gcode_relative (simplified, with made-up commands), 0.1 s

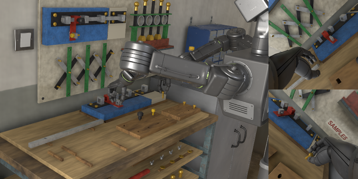R 543 -139 112, 2 0 -100, 100 0 2, 9, tips 12 28 105, 21 50 105, 5 50 105, -8 35 48, -18 34 43. L 541 209 136, 0 -1 -100, -100 0 0, 27, tips 13 -20 104, 20 -59 105, 6 -59 105, -8 -33 55, -18 -33 50. Base. Camera -391 1265 636, 60 -74 -30, -76 -64 9

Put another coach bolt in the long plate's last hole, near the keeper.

T1 G91 G1 X22.0 Y2.9 Z0.3 A0.0 B0.0 C0.0 S0.0
T1 M100 (little) -0.3 0.9 -0.8
T2 G91 G1 X0.0 Y0.0 Z0.0 A0.0 B0.0 C0.0 S26.9
